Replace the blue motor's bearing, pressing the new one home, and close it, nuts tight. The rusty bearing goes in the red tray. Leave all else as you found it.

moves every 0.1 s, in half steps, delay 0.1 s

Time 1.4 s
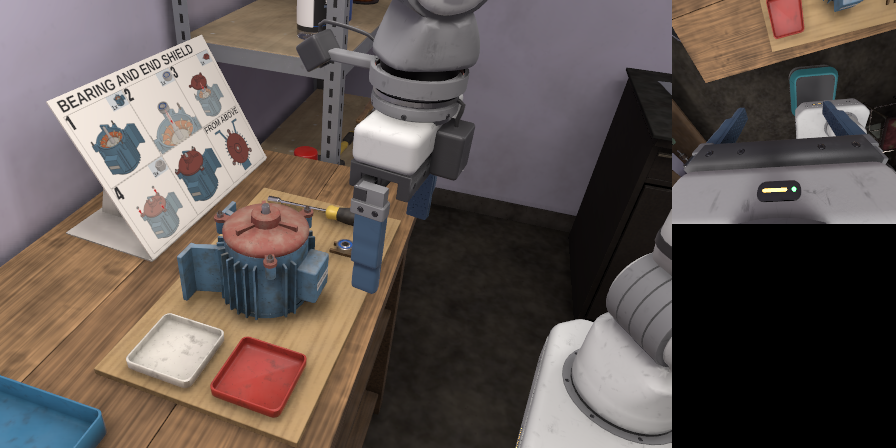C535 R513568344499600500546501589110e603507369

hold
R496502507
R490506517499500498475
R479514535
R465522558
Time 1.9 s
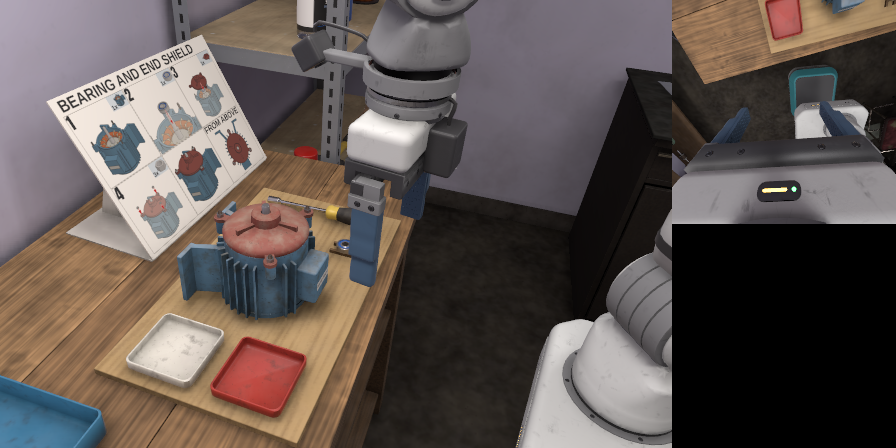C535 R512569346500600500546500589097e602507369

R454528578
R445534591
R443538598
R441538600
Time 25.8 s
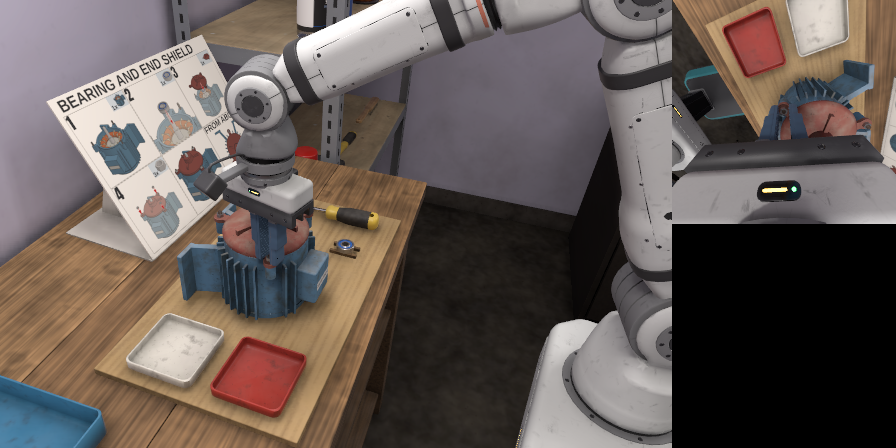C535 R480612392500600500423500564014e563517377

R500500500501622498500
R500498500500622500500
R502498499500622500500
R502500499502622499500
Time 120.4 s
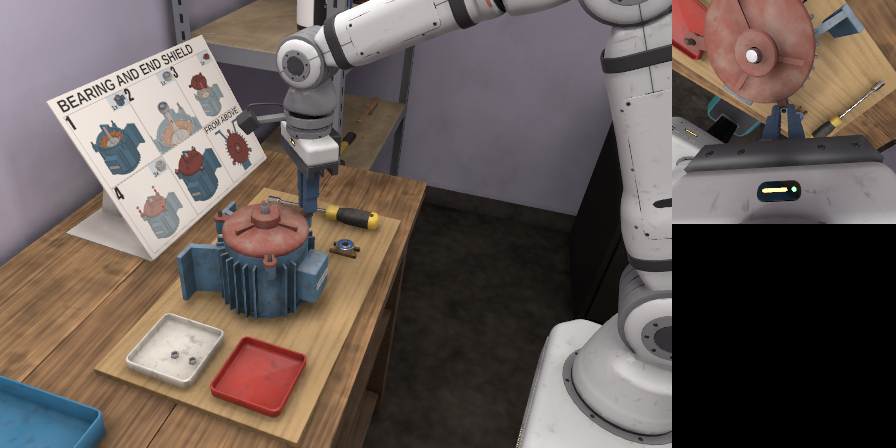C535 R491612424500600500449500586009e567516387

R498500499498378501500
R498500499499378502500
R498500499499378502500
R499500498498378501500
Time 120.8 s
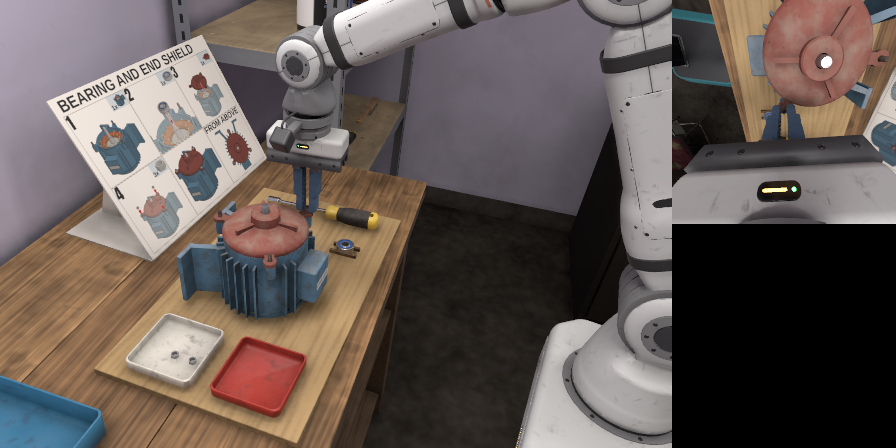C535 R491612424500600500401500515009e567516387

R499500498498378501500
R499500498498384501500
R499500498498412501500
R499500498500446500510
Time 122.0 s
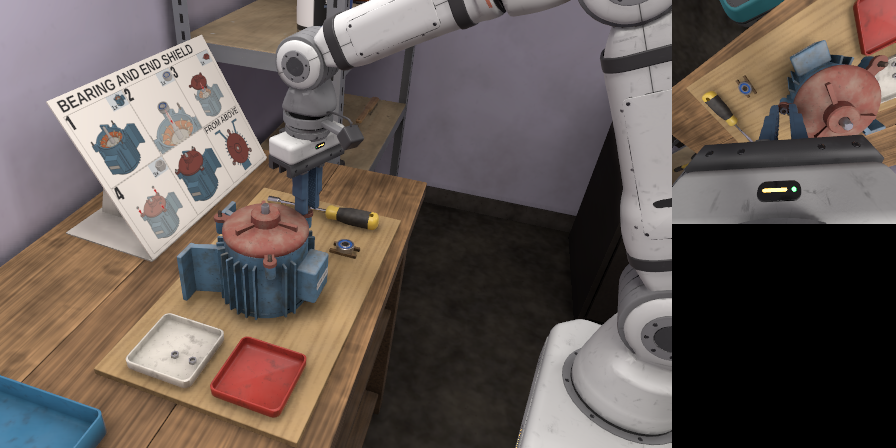C535 R491612424500600500428500431014e567516387

R500500500502616499500
R500500500502618499500
R499500498500618500500
R500500500500618500500
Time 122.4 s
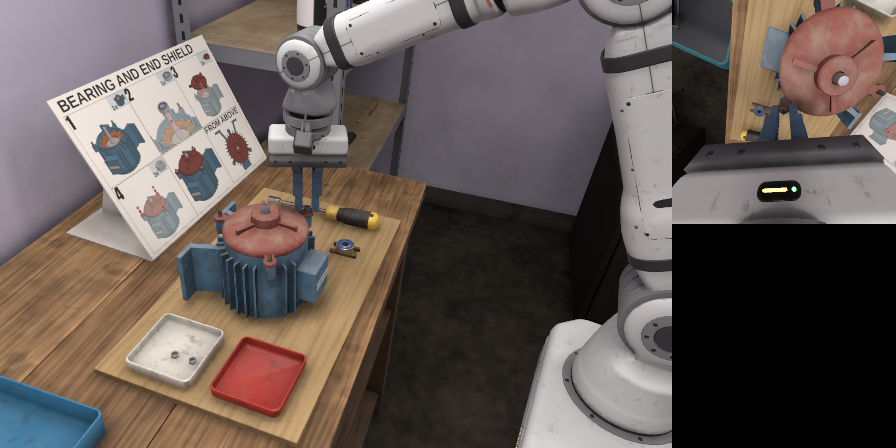C535 R491612424500600500400500505014e567516387

R500500500502618499500
R500500500501620498500
R500500500500620500500
R501500502500618500500
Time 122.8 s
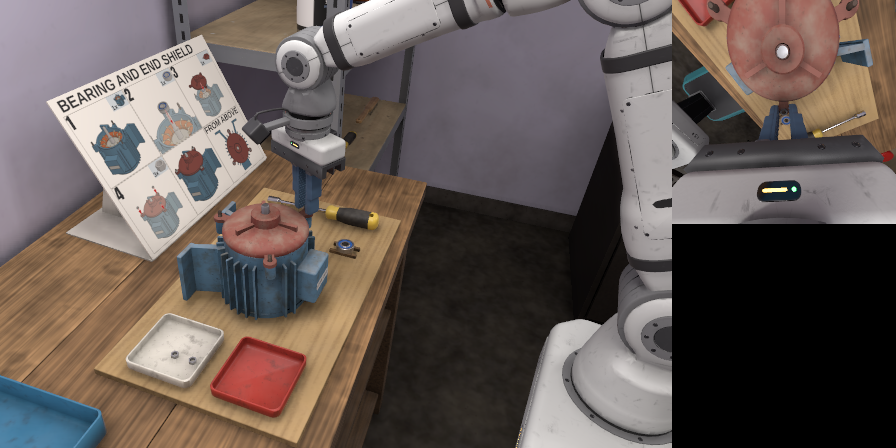C535 R491612423500600500438500578014e567516387

R502498499502618499500
R499498498502618499500
R499500498500618500500
R500500500500618500500
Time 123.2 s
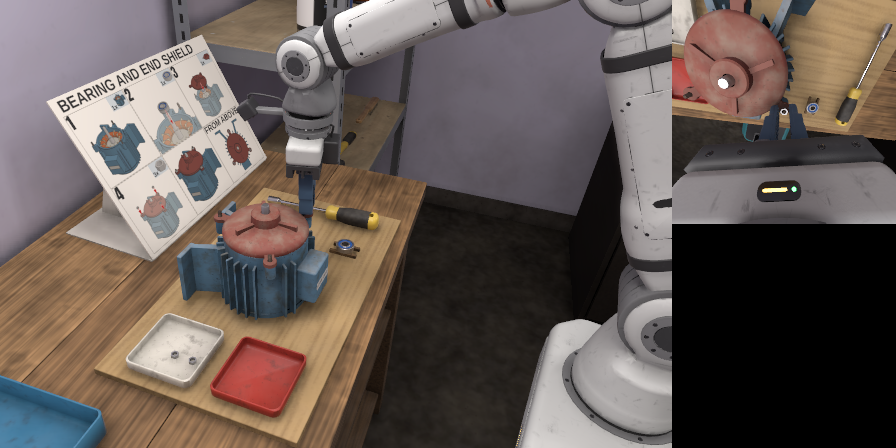C535 R491612424500600500519500598014e567516387

R499500502500620500500
R498500501502620499500
R500500500502620499500
R500500500500618500500
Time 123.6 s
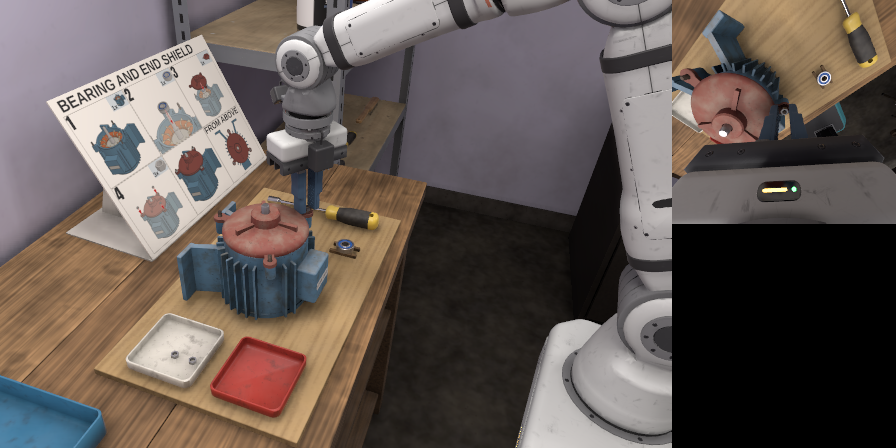C535 R491612424500600500587500550014e567516387

R500500500500618500500
R500500500502618499500
R500500500502618499500
R500498500500618500500
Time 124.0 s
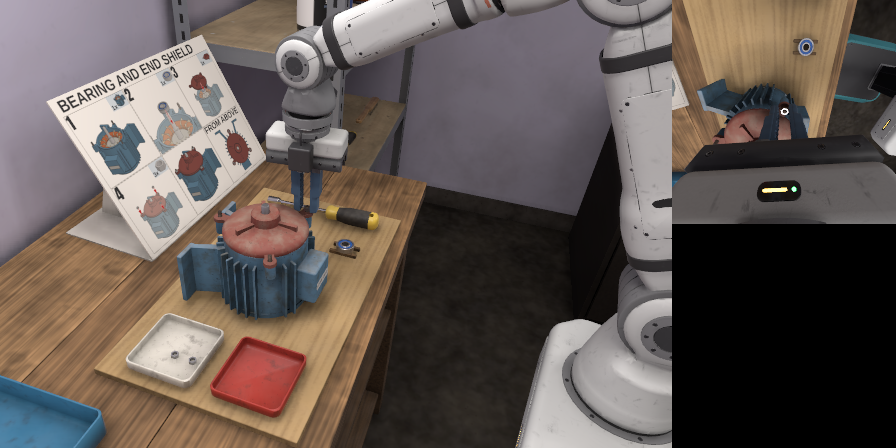C535 R491612424500600500595500468014e567516387

R500498500500620500500
R500500500502620499500
R502500499502618499500
R500500500502612499500
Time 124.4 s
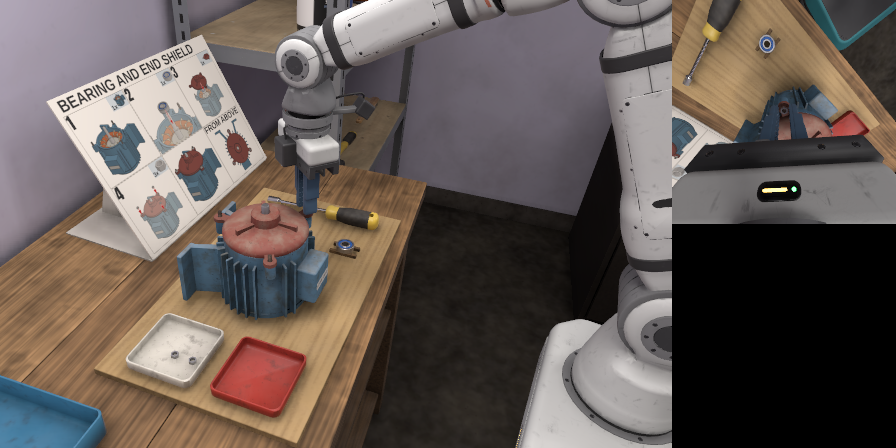C535 R491612424500600500537500407014e567516387

R500500500500586500500
R500500500500554500486
R500500500500524500500
R500498500
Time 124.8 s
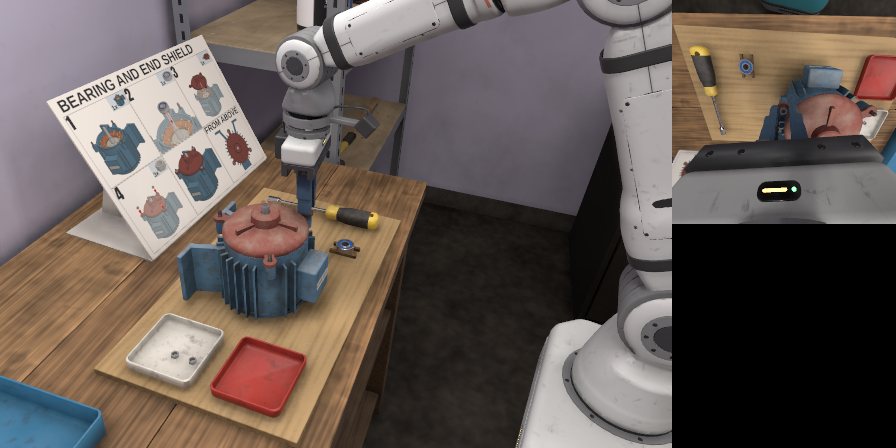C535 R491612424500600500476500403014e567516387

hold
R500498500500500500500
hold
hold
hold
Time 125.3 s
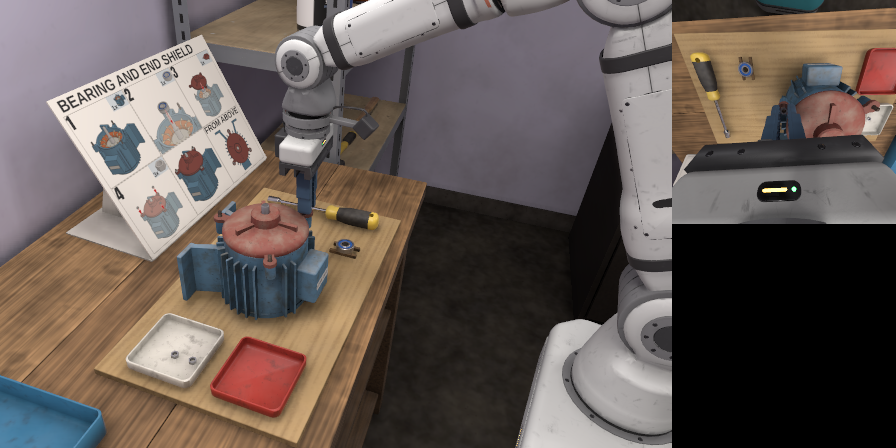C535 R491612424500600500473500404010e567516387

hold
hold
hold
R502496499500472500500
R502496499500440500500
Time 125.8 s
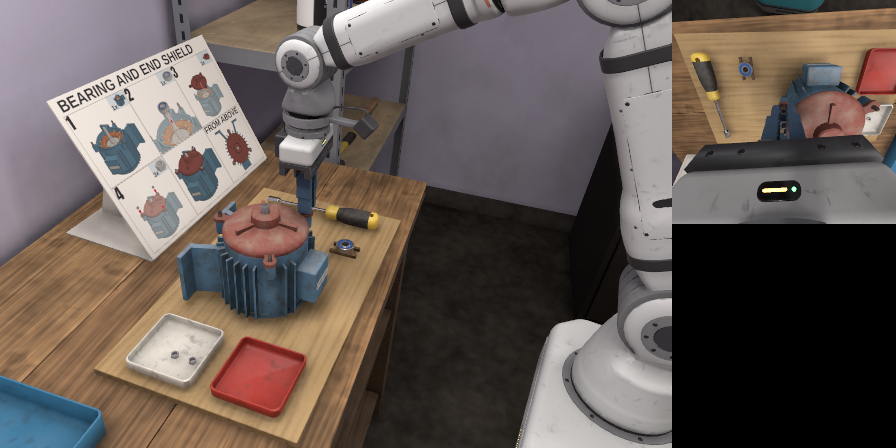C535 R491612424500600500473500404010e567516387

R502496499500410500500
R500496500498392501500
R500496500498384501500
R500496500498382501500
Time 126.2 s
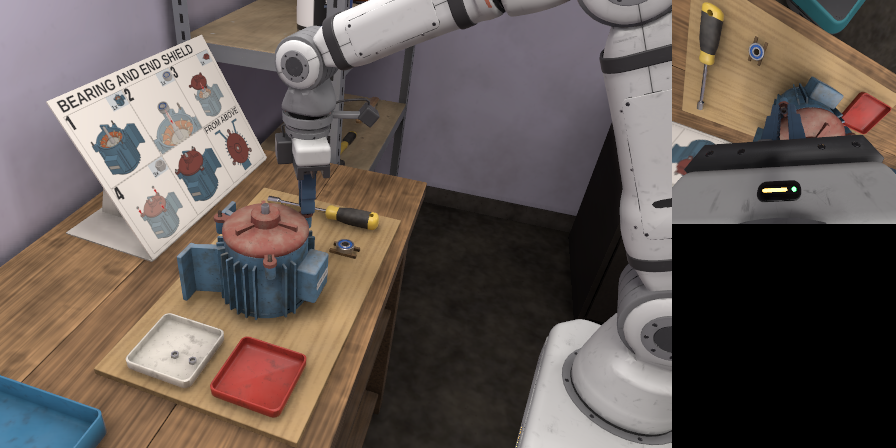C535 R491612424500600500531500405010e567516387

R500496500498382501500
R500496500498382501500
R500496500498382501500
R500496500498382501500
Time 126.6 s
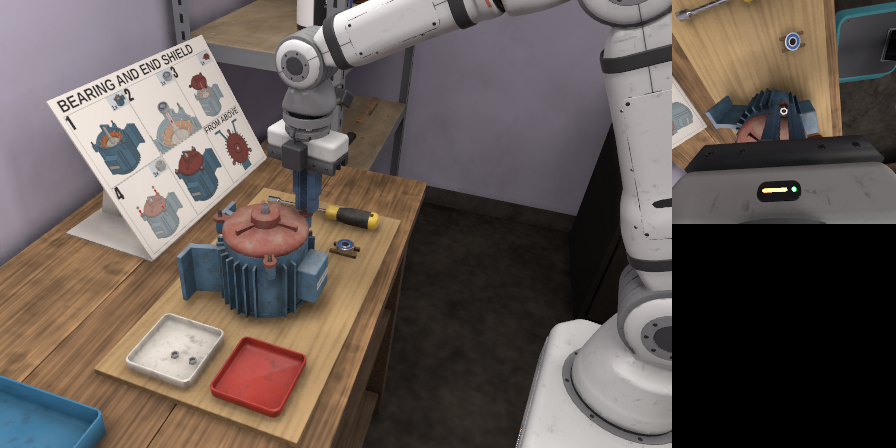C535 R491612423500600500592500460010e567516387

R500496500499382502500
R498496501499380502500
R498498501500380500500
R498498501500382500500
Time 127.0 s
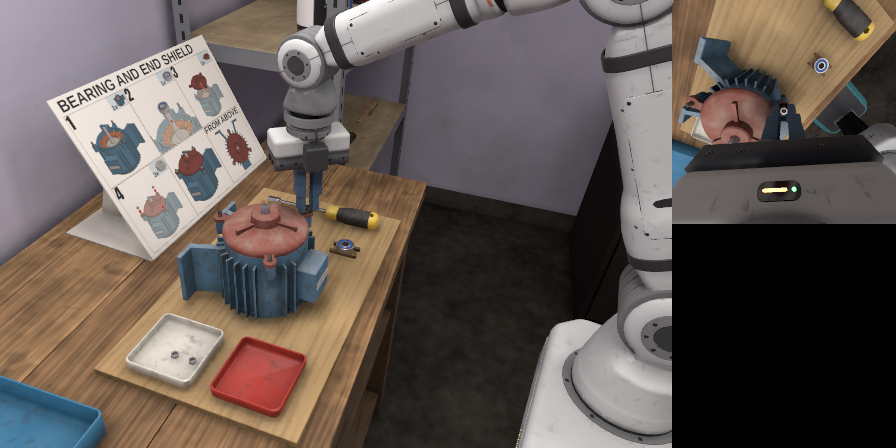C535 R491612423500600499590500543010e568516387

R498498501501382502500
R500498500498382501500
R500498500498380501500
R500498500498380501500
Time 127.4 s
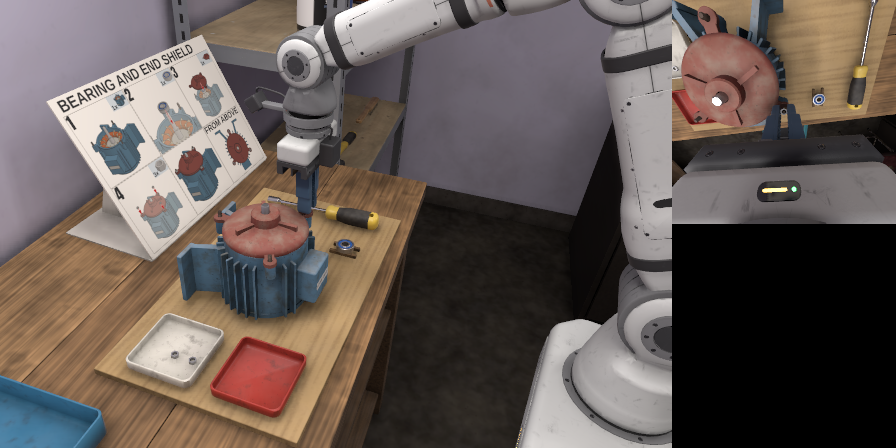C535 R491612424500600500527500596009e567516387

R500498500501382502500
R500498500500382500500
R500498500500382500500
R500498500498382501500
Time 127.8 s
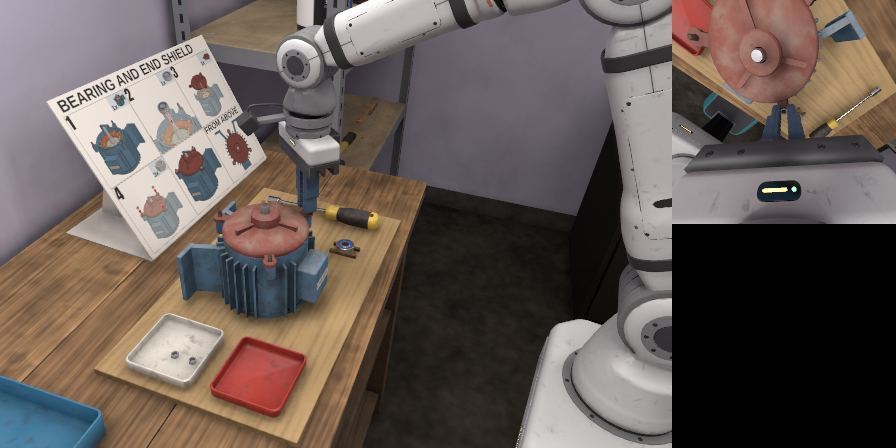C535 R491612424500600500444500583009e567516387

R500498500498382501500
R500498500498380501500
R500498500498380501500
R500498500499382502500
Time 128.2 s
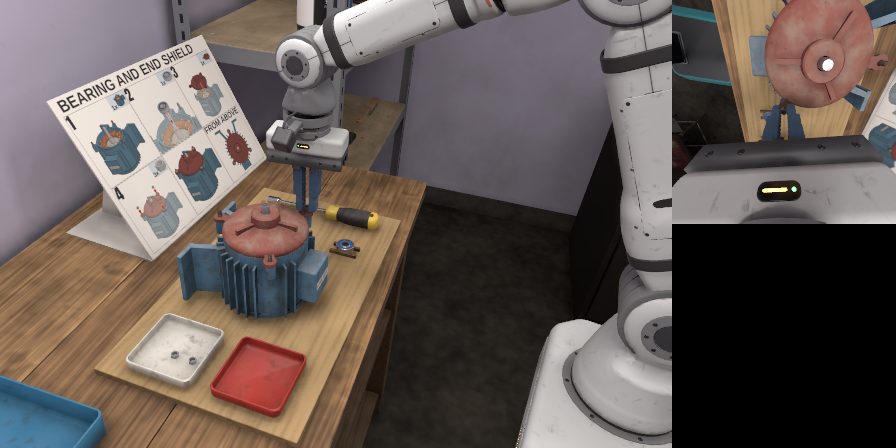C535 R491612424500600500401500512009e567516387

R500498500499382502500
R500498500500386500500
R500498500500414500500
R498498501500448500510
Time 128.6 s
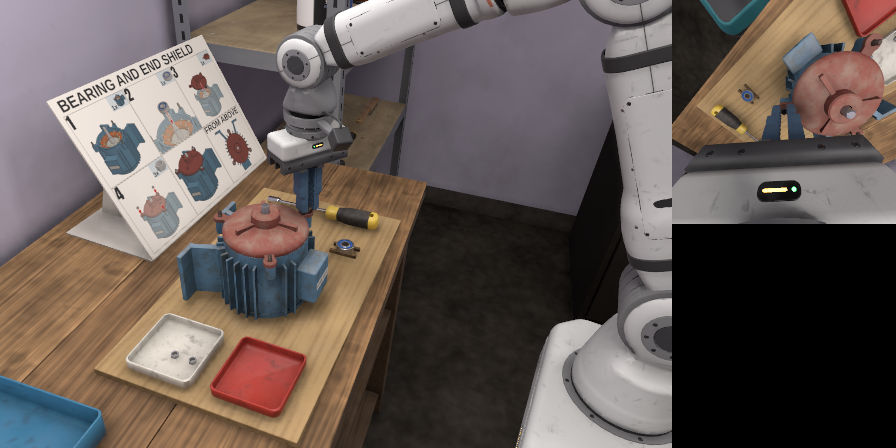C535 R491611424500600500425500434009e568516387

R498498501498476501505
hold
hold
R499500498500506500500
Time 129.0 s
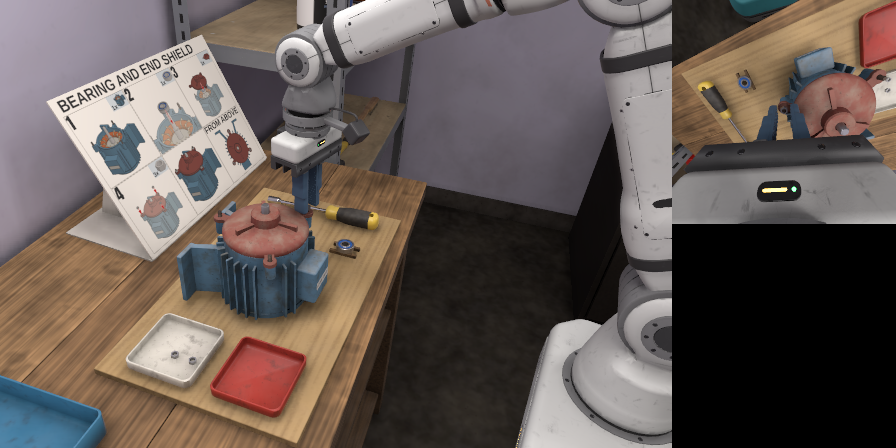C535 R491611424500600500443500418018e567516387

R501500498502528499500
R502500499502558499500
R500498500500588500500
R500500500500608500500
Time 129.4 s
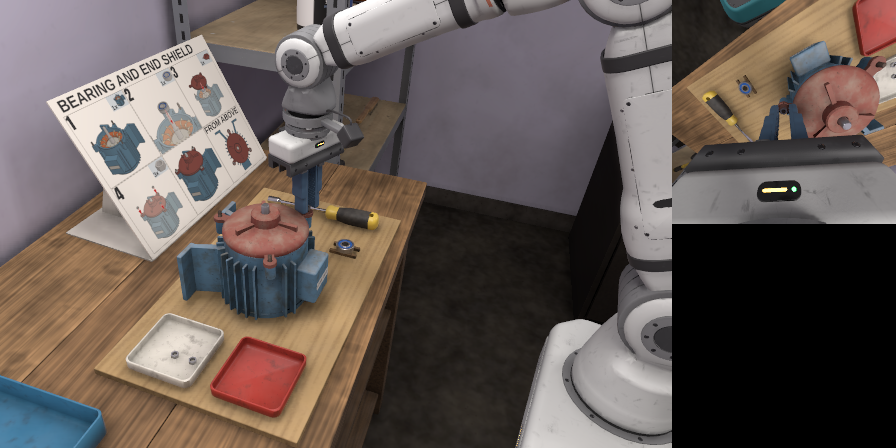C535 R491611423500600500428500431014e567516387

R500500500502616499500
R500500500502618499500
R500498500502618499500
R500500500502618499500
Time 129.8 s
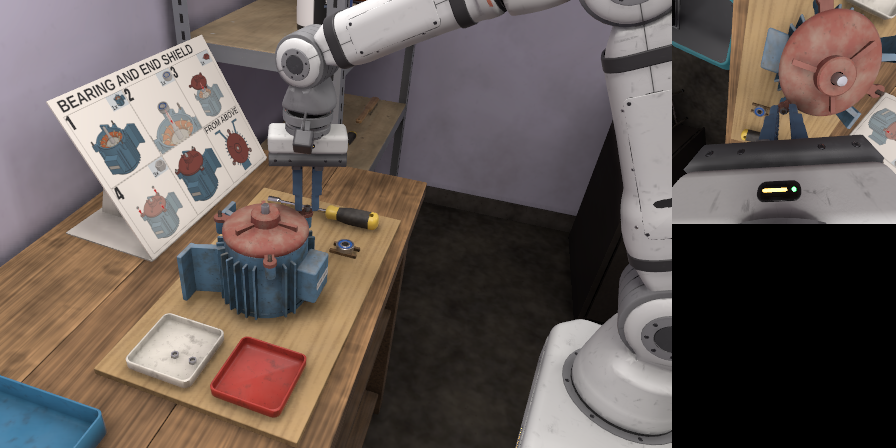C535 R491611423500600500400500505014e568516387

R500500500502618499500
R500500500500620500500
R500500500500620500500
R502498499500618500500
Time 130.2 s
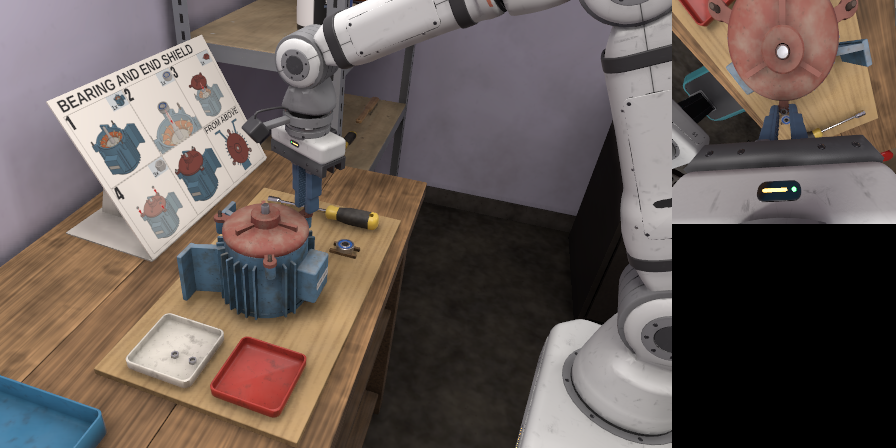C535 R491611424500600500438500579014e568516387

R502500499502618499500
R500500500502618499500
R500500500500618500500
R500500500500618500500
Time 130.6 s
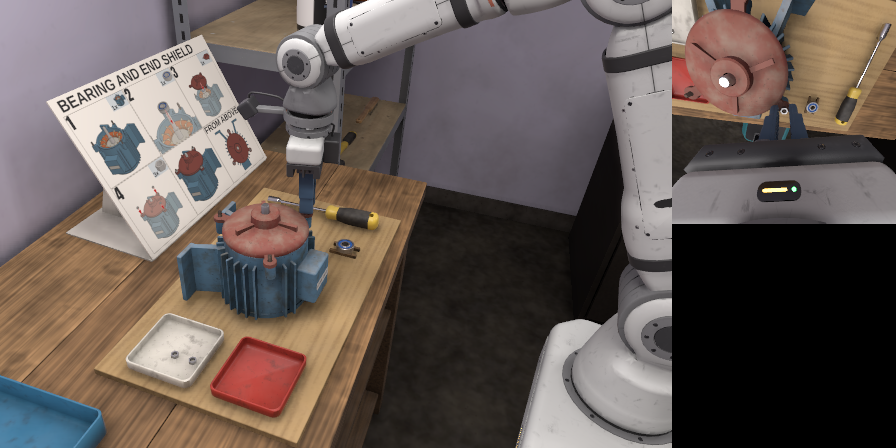C535 R491611423500600501519499598014e568516387

R498498501500620500500
R500500500499620498500
R500500500502618499500
R500500500502618499500
